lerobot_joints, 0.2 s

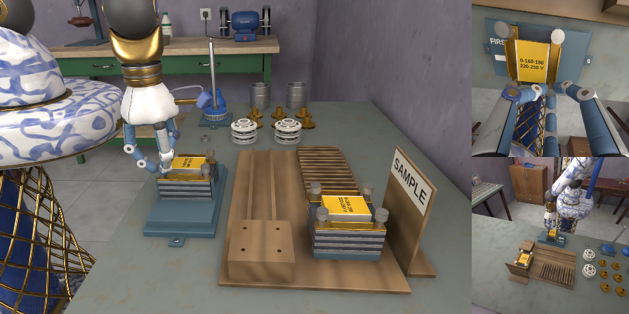R joints -28 42 -57 135 65 38 33, 357 -115 91, 1 1 -100, -40 -92 -1, 9, tips 0 -13 145, 12 5 145, -9 7 145. Torso joints 577. Base. Camera 541 -579 355, -9 88 -47, 100 8 -3
{"j1.pos": -27.9, "j2.pos": 41.6, "j3.pos": -56.7, "j4.pos": 135.4, "j5.pos": 65.2, "j6.pos": 38.4, "j7.pos": 33.2, "grip.pos": 6, "thumb_x.pos": 0.0, "thumb_y.pos": -13.1, "thumb_z.pos": 145.1, "index_x.pos": 11.8, "index_y.pos": 5.2, "index_z.pos": 145.4, "middle_x.pos": -9.2, "middle_y.pos": 6.8, "middle_z.pos": 144.7, "t1.pos": 576.7, "forward.pos": 0.0, "left.pos": 0.0, "turn_left.pos": 0.0}

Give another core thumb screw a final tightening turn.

{"j1.pos": -28.2, "j2.pos": 41.5, "j3.pos": -57.3, "j4.pos": 135.3, "j5.pos": 64.8, "j6.pos": 38.7, "j7.pos": 34.3, "grip.pos": 0, "thumb_x.pos": 0.0, "thumb_y.pos": -10.6, "thumb_z.pos": 143.6, "index_x.pos": 7.8, "index_y.pos": 3.2, "index_z.pos": 143.4, "middle_x.pos": -5.6, "middle_y.pos": 4.8, "middle_z.pos": 142.7, "t1.pos": 576.8, "forward.pos": 0.1, "left.pos": -0.1, "turn_left.pos": 0.0}
